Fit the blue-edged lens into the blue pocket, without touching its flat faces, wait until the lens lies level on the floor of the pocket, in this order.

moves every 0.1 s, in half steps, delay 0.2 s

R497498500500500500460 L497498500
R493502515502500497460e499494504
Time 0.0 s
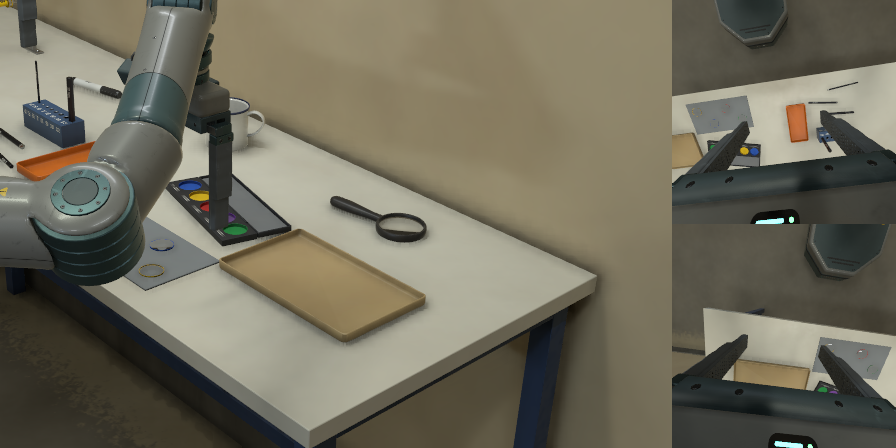C527 R459659577500600500430500572128e444627501 L374637683500600500430500572128e292594687

R486510540506500492460e500482510
R477520571511500489467e500470523
R470530601514500485500e500464543
R465540617514500485500e500480556
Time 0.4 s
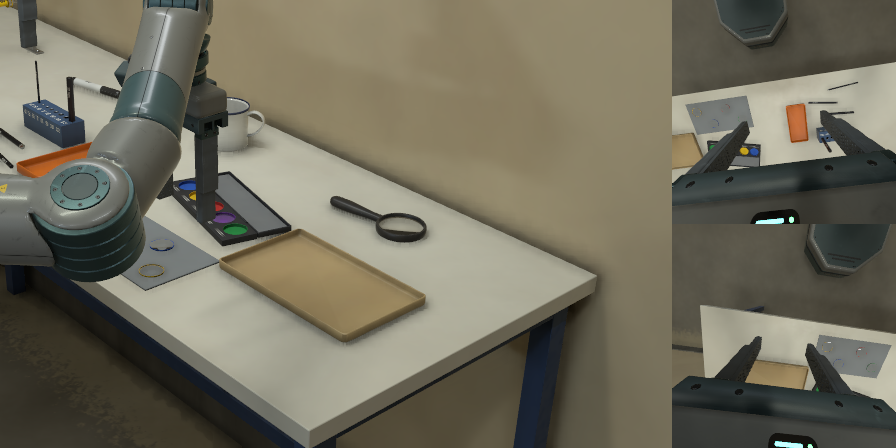C527 R459660580502600502430500572065e444626501 L375637683500600500430500572128e293594687

R463546626514500485500 L496500499
R462548627515500487500
R462552627515500487500
R461556624517500485500
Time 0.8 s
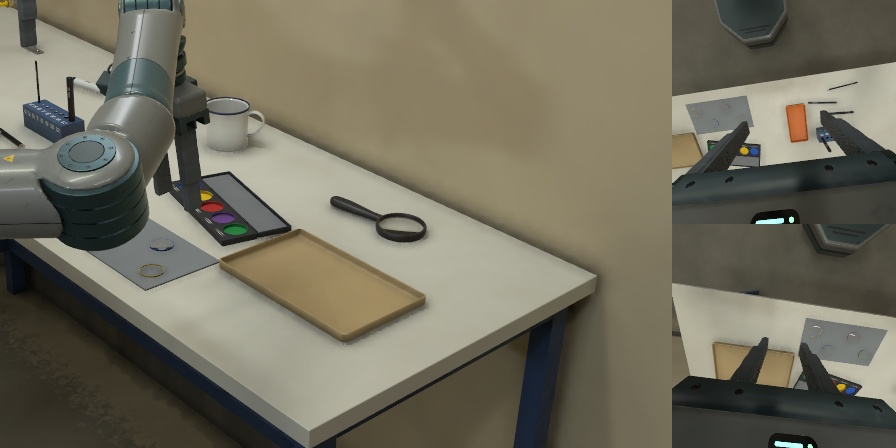C527 R454666599510599509430501572056e444621509 L374637683500600500430500572128e293593687

R464560621517500485500
R465568617517500485500
R467574614517500485500
R470582601517500485500
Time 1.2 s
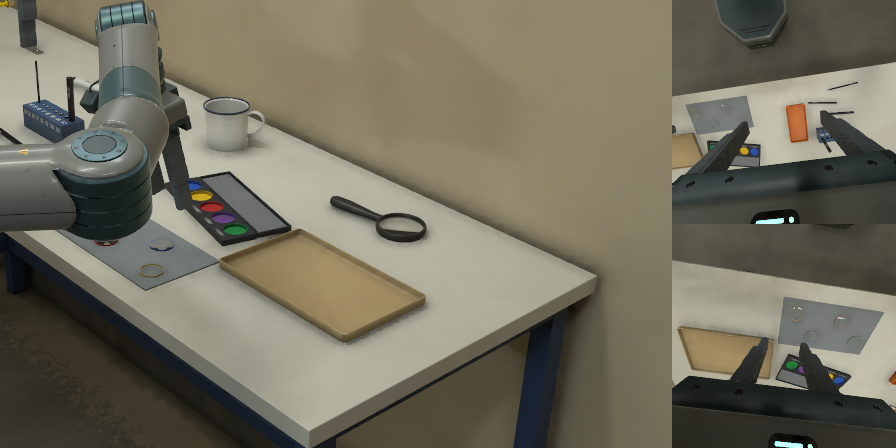C527 R448676620518597517431500572056e443626523 L374637683500600500430500572128e292593688

R475588584515498484500
R483580560515498484500
R490566535515498487500
R495542516513500490500
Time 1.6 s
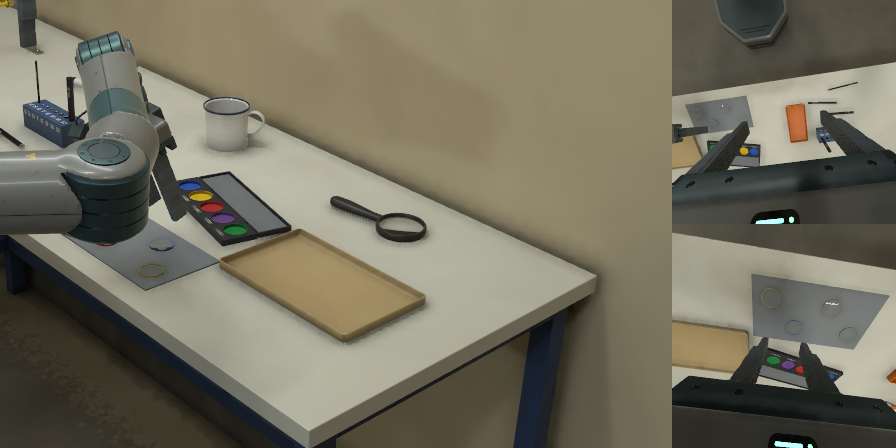C527 R444690636526593524430501572056e441633535 L374637683500600500430500572128e292593688

R498522506
hold
R498502499501500498500
hold
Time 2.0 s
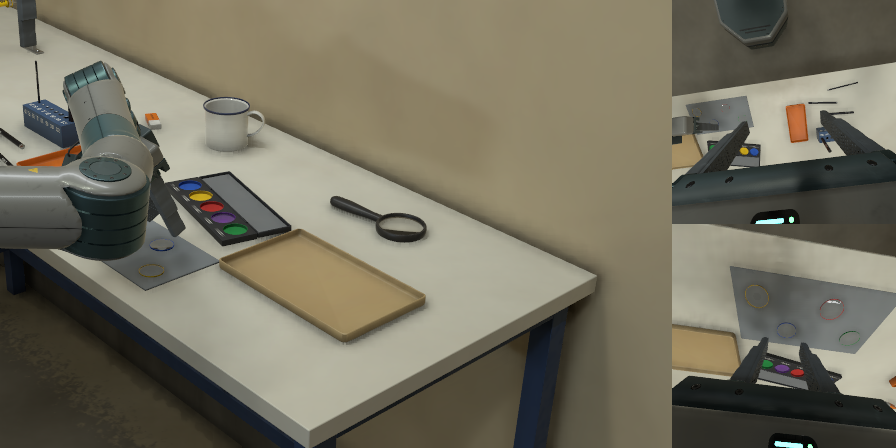C527 R443697640531590530430500572056e440639536 L374637683500600500430500572128e292593688

hold
R500512500
R499524502
R499534502
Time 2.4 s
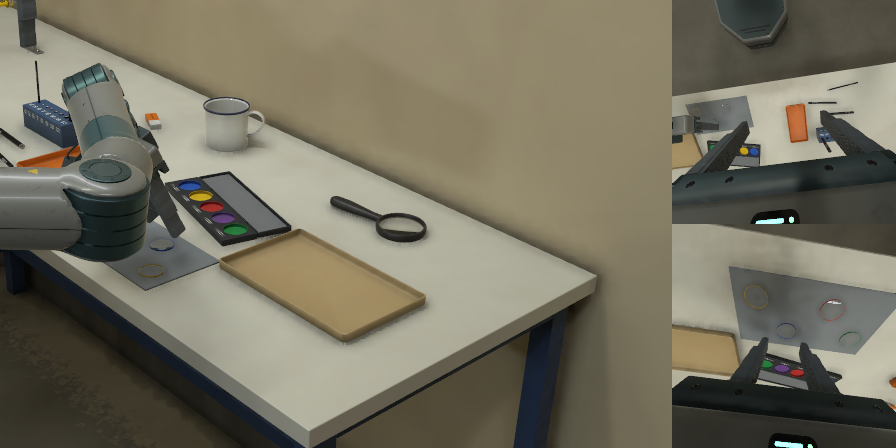C527 R443697640531590530430500572056e440640536 L374637683500600500430500572128e292593688

R497534500
R497528500
R498518499
R498508499
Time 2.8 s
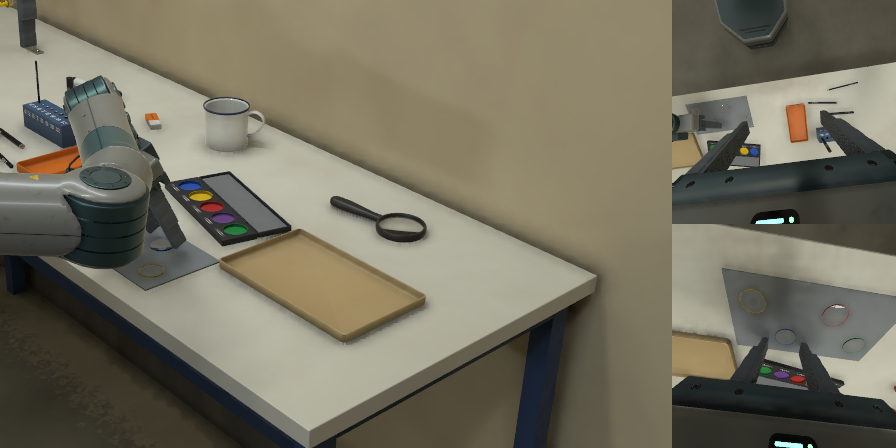C527 R443703640531590530430500572056e440642536 L374637683500600500430500572128e292593688

hold
hold
hold
hold
hold
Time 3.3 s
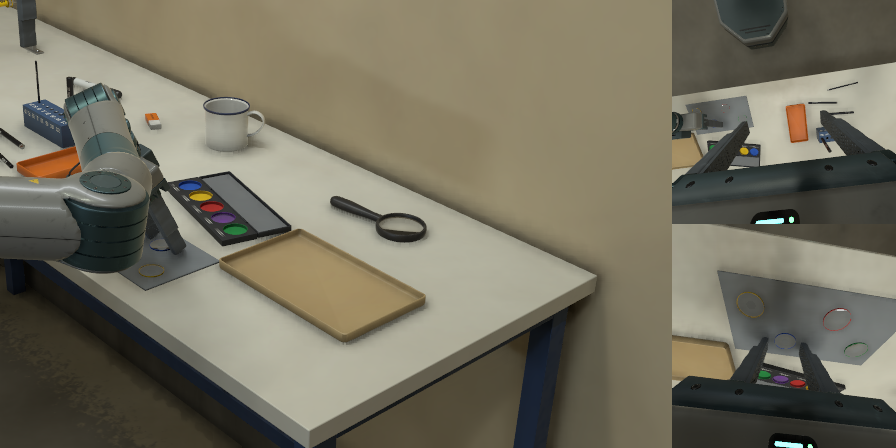C527 R443705640531590530430500572056e439644536 L374637683500600500430500572128e292593688

hold
R497496498
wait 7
R498498499500500500479
hold
hold
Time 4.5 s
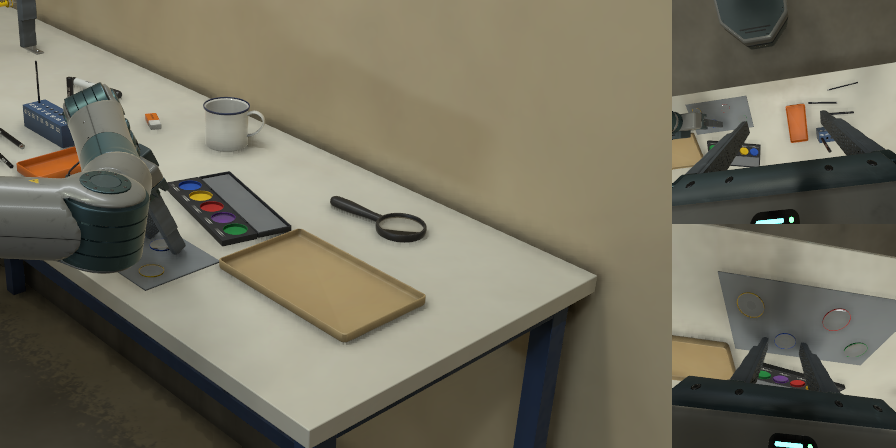C527 R443705640531590530430500572056e440644536 L374637683500600500430500572128e292593688

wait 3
R499484504
R500470513
R501458534
R503454558
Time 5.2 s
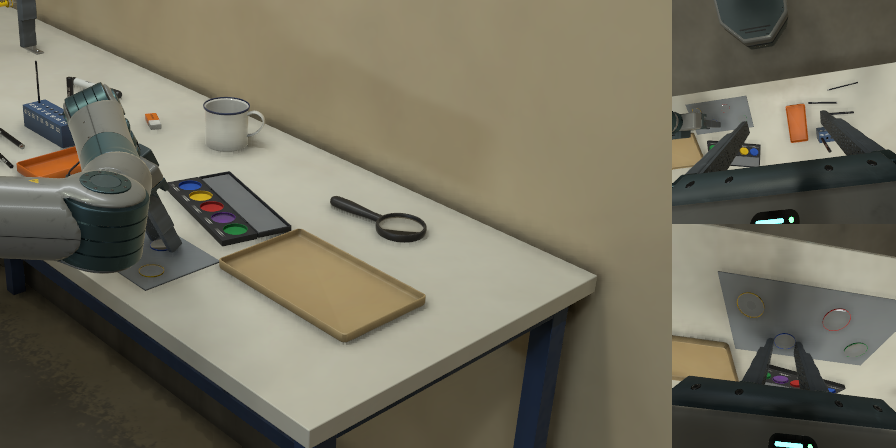C527 R443704640531590530430500572037e439644536 L374637683500600500430500572128e292593688

R505458585
R506462606
R508470620501500498500
R507478627
